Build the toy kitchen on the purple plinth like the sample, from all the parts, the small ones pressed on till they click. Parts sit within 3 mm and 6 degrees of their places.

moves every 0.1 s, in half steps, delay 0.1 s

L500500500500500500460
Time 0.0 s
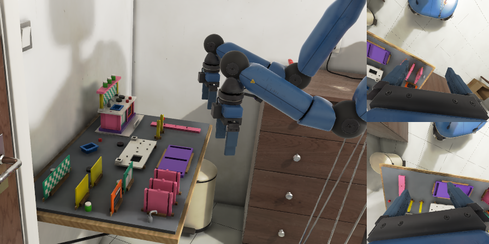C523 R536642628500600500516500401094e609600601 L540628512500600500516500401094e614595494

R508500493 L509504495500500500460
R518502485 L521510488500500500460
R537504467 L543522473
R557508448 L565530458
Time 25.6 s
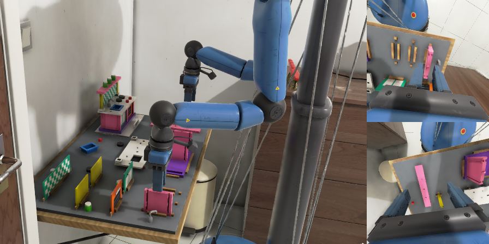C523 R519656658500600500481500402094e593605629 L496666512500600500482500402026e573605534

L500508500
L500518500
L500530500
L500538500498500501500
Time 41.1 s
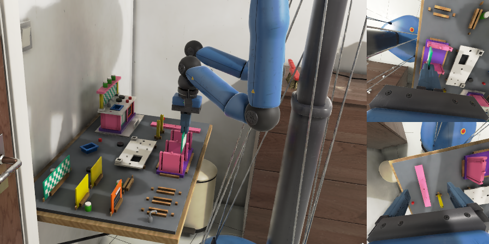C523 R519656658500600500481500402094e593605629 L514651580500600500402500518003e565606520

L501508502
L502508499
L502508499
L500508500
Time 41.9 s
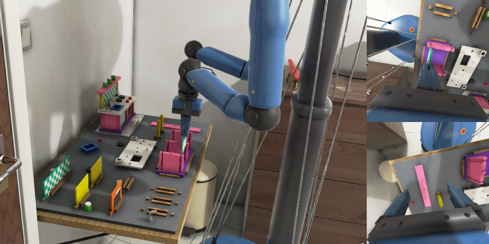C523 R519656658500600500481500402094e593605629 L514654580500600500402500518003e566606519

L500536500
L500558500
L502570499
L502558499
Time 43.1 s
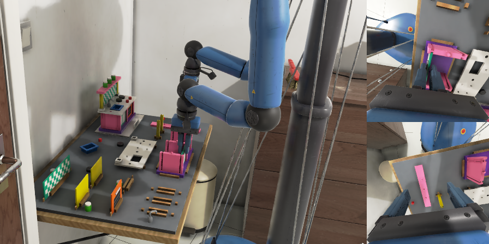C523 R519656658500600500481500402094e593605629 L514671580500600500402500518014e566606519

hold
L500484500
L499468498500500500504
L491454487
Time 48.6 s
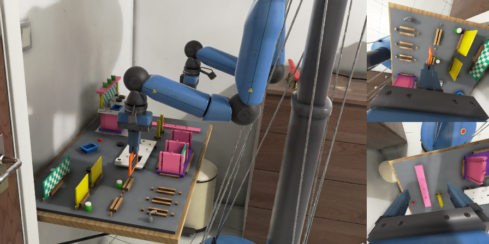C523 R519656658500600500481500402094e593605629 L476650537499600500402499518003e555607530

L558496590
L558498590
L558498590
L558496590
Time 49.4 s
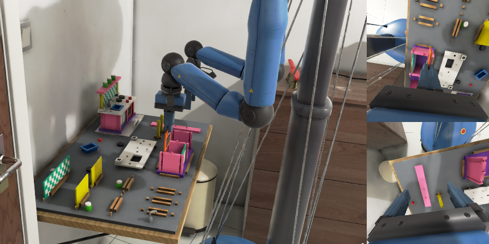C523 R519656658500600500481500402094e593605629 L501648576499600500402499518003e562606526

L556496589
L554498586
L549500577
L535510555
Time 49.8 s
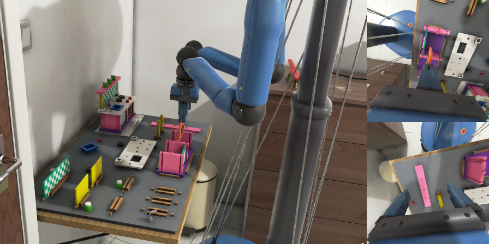C523 R519656658500600500481500402094e593605629 L513647595499600500402499518003e557607530

L518518530
L508518512
L503514503
hold
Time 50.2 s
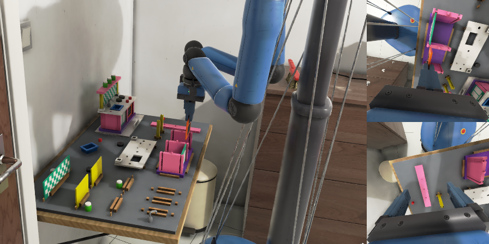C523 R519656658500600500481500402094e593605629 L518650603499600500402499518003e555606533

L502504499
hold
L500502500
hold
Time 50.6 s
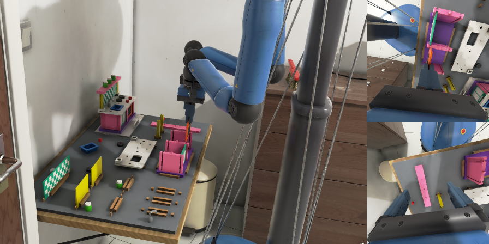C523 R519656658500600500481500402094e593605629 L518651603499600500402499518003e555607533

hold
hold
L501502502499498498500
L504504505
L503506503
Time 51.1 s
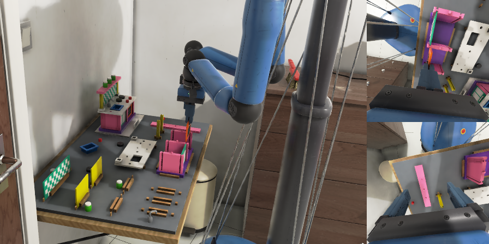C523 R519656658500600500481500402094e593605629 L518651603500600500401500517003e555606533

L501508502
L500510500
L500510500
hold
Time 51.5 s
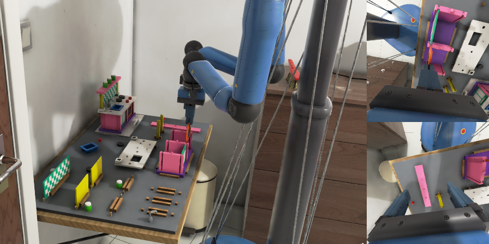C523 R519656658500600500481500402094e593605629 L518653603500600500401500517003e555606533

hold
hold
L500516500
L500536500
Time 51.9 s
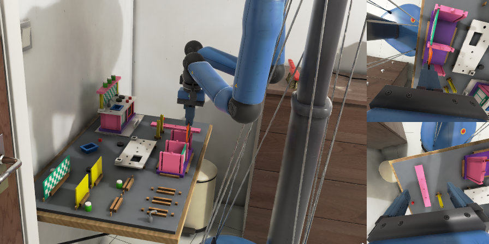C523 R519656658500600500481500402094e593605629 L518654603500600500401500517003e555606533

L500558500
L500570500
L502558499
L502536499501500502511
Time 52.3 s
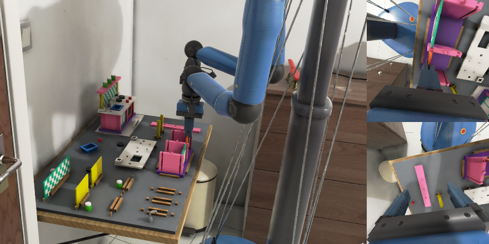C523 R519656658500600500481500402094e593605629 L518667603500600499401500517003e555607533

L500516500
hold
hold
hold
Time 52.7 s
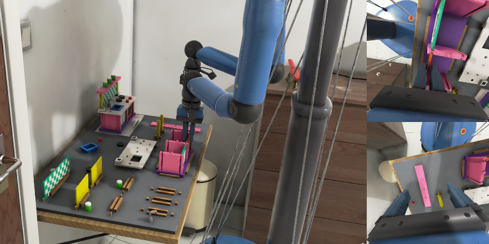C523 R519656658500600500481500402094e593605629 L518671603499600500401499517014e556607532

hold
hold
hold
L502482499
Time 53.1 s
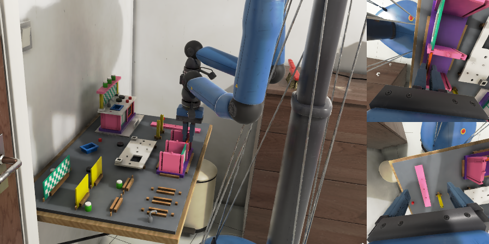C523 R519656658500600500481500402094e593605629 L518670603499600500401499517014e556607532

L497464497500500500504
L481452487
L462450475
L436468457
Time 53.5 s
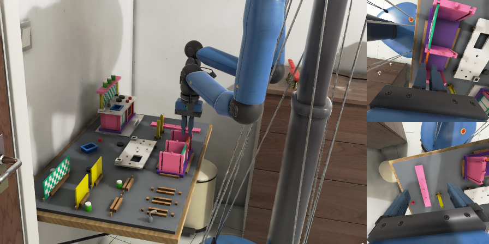C523 R519656658500600500481500402094e593605629 L516662601499600500401499517014e556607532

L417492445
L409502439
L408502437
L408504437
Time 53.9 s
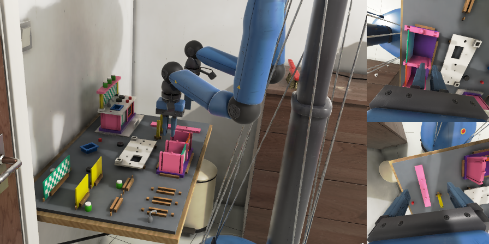C523 R519656658500600500481500402094e593605629 L498660589500600500401500517018e555607532

L408504437
L408502437
L408502437
L408504437
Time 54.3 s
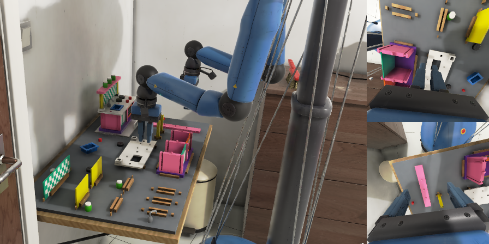C523 R519656658500600500481500402094e594605629 L478661575500600500401500517018e548606535

L406504438500502500500
L406504438
L409504439498500501500
L412506439
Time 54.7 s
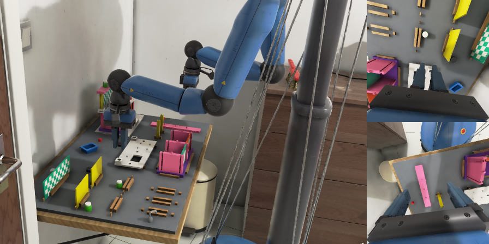C523 R519656658500600500481500402094e594605629 L457662562501600501402501518018e535604537

L420512445
L447524464
L474532483
L490526495
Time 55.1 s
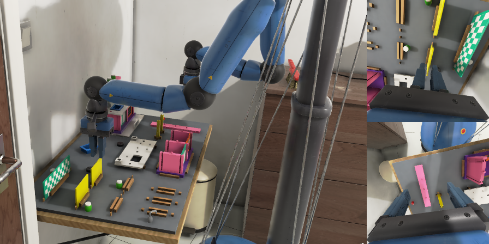C523 R519656658500600500481500402094e594605629 L443666552501600500402501518018e522599537

L498514501
L501506502
L500504500
hold
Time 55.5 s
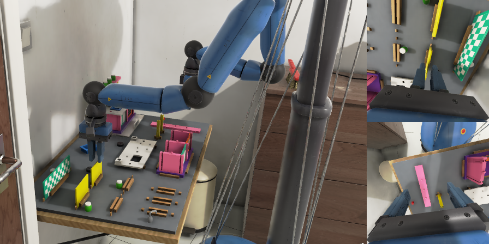C523 R519656658500600500481500402094e594605629 L442669552500600500402500518018e520598537

L500502500
hold
hold
hold
L501512502
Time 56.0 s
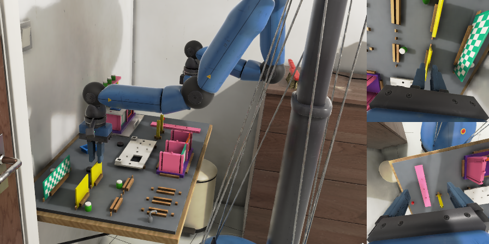C523 R519656658500600500481500402094e593605629 L442669552500600500402500518018e520598537

L501524502
L500530500
L498528501
L500516500
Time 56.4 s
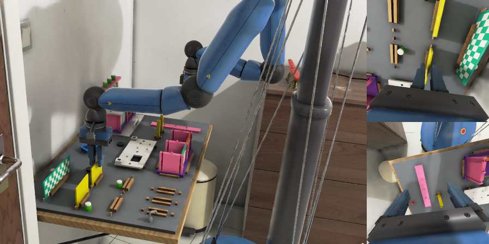C523 R519656658500600500481500402094e593605629 L442674552500600500402500518018e519598537

L500504500
hold
L500498500501500502482
hold
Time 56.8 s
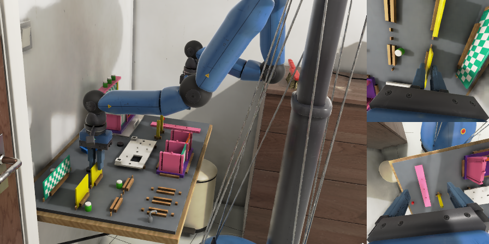C523 R519656658500600500481500402094e593605629 L442676552500600500402500518018e518598537

L502500499500500500500
L500500500
hold
hold
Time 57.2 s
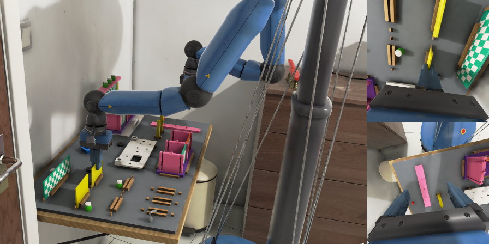C523 R519656658500600500481500402094e593605629 L442676552500600500402500518003e519598537

hold
hold
L500482500
L500462500
L503436500
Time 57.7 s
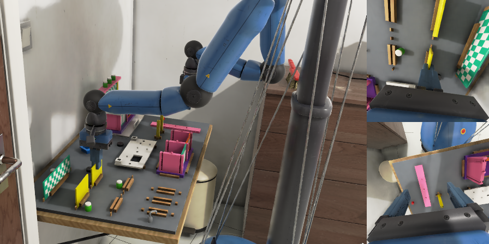C523 R519656658500600500481500402094e593605629 L442674552500600500402499518003e519598537

L508414506
L525416523
L547432541
L564458558
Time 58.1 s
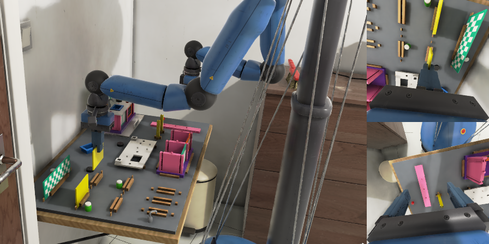C523 R519656658500600500481500402094e593605629 L445658554499600500402499518003e523600537

L576480569
L579494572
L579496572
L579496572
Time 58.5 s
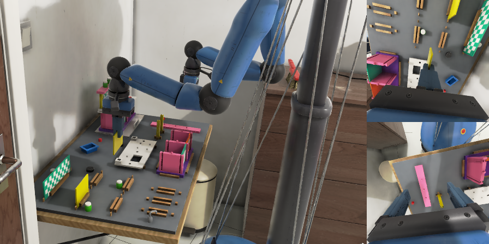C523 R519656658500600500481500402094e593605629 L460652568499600500402499518003e534603539

L582496572
L582494572
L579494572
L579494572
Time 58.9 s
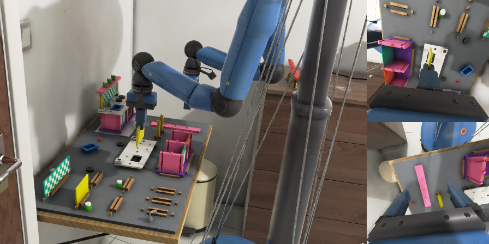C523 R519656658500600500481500402094e593605629 L478651584499600500402499518003e543605539

L579496572
L576496572
L569498564
L549508544
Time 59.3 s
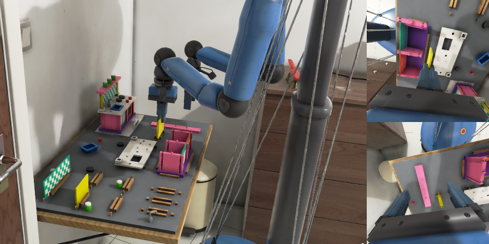C523 R519656658500600500481500402094e593605629 L495650599499600500402499518003e547605540

L528518526
L511518512
L503512503
L500508500
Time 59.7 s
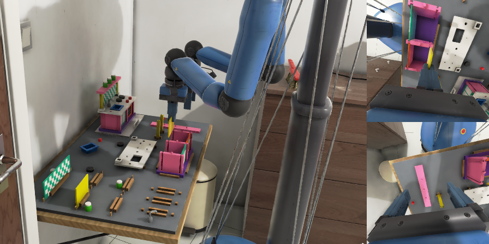C523 R519656658500600500481500402094e593605629 L502652606499600500402499518003e548605541

hold
hold
L500500500
hold
hold
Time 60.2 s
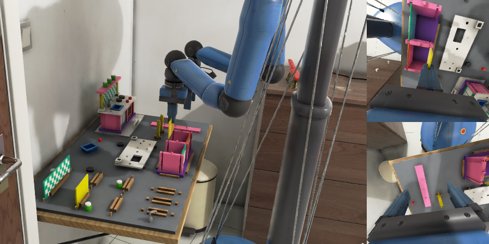C523 R519656658500600500481500402094e593605629 L502654606500600500402499518003e549605541

hold
L503502500499500498500
L504506502
L503506503
L501508502
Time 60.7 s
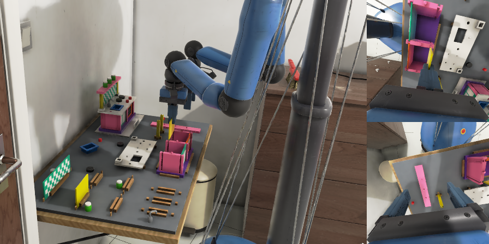C523 R519656658500600500481500402094e593605629 L502655606500600500402500518003e548605542

L500508500
L502508499
L500506500
L500502500
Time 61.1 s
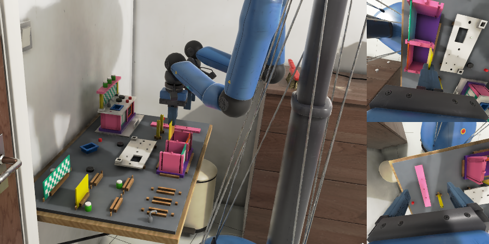C523 R519656658500600500481500402094e593605629 L503656606500600500402500518003e549605541

hold
hold
L500516500
L500536500
L502558499
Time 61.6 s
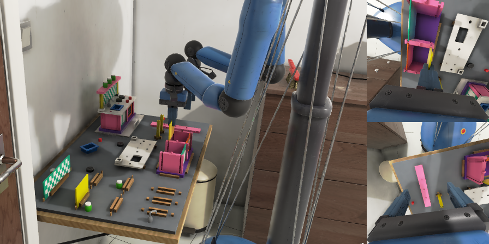C523 R519656658500600500481500402094e593605629 L502658606500600500402500518003e549605541

L502568499
L500558500
L500536500500498500511
L500516500
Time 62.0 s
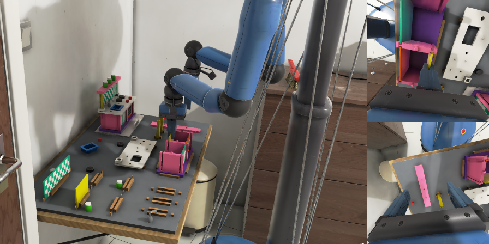C523 R519656658500600500481500402094e593605629 L503671606500600500402500518003e549605541

L502504499500500500500
hold
hold
hold
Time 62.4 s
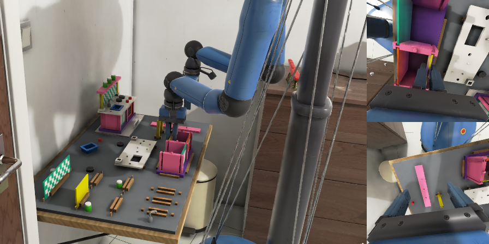C523 R519656658500600500481500402094e593605629 L503673606500600500401500517014e549605541

L500484500
L499464498500500500504
L493444492
L484436479
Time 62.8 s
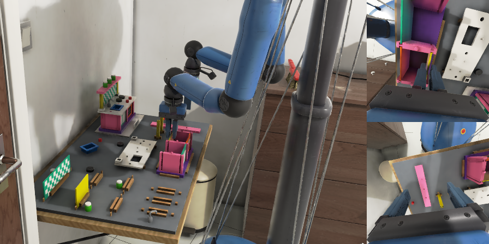C523 R519656658500600500481500402094e593605629 L502668606500600500401500517014e549605541

L466456455
L448482431
L437496419
L435502416
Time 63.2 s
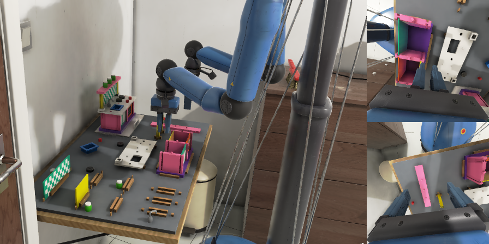C523 R519656658500600500481500402094e593605629 L494660594500600500401500517018e549606538

L435502416
L435502416
L435502416
L435502416
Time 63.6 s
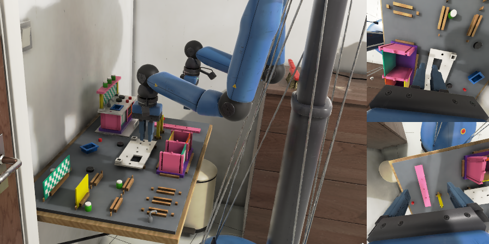C523 R519656658500600500481500402094e593605629 L479660576501600500401501517018e548606535

L433504415
L433504415
L433502415
L435502416
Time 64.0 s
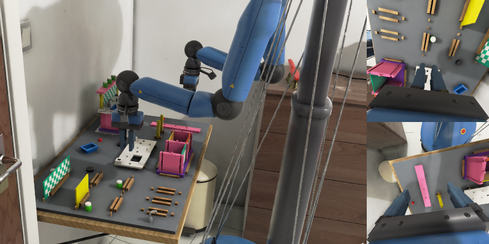C523 R519656658500600500481500402094e594605629 L465661558501600500401501517018e542605535

L432502416
L435502416
L435502416
L435502416
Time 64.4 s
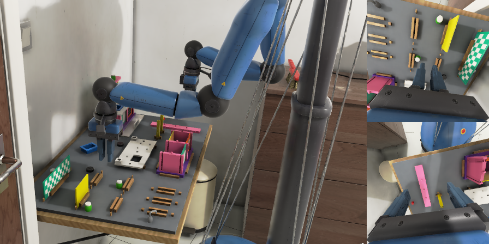C523 R519656658500600500481500402094e594605629 L450662539501600500401501517018e531603532

L440508422
L448518434500500503500
L467526460
L487528482
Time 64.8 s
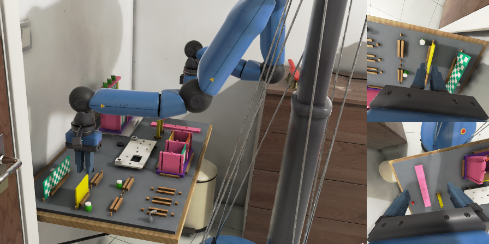C523 R519656658500600500481500402094e594605629 L438665523500600500401500517018e519598528

L497520497
L500510500
L498506501
L500504500
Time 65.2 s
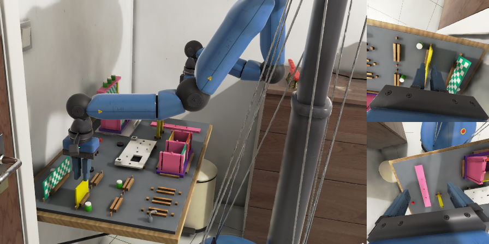C523 R519656658500600500481500402094e593605629 L437669522500600500401500517018e516597527

hold
hold
L501500502
hold
hold
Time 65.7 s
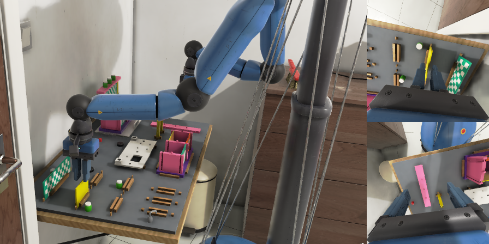C523 R519656658500600500481500402094e593605629 L437669522499600500401499517018e516597527

hold
L500512500
L500526500
L498530501
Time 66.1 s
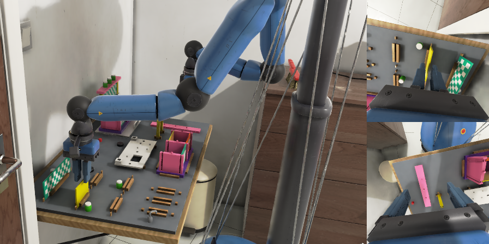C523 R519656658500600500481500402094e593605629 L437671522499600500401500517018e516597527

L498528501500502500500
L500516500
hold
hold
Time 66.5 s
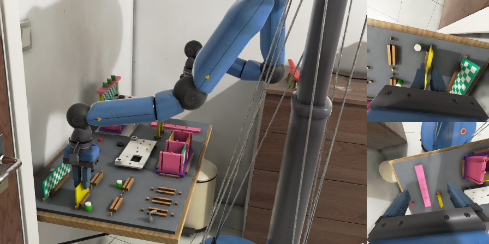C523 R519656658500600500481500402094e593605629 L437676522500600500402500518018e514596527

L501500502500500500482
hold
L500500500
hold
hold
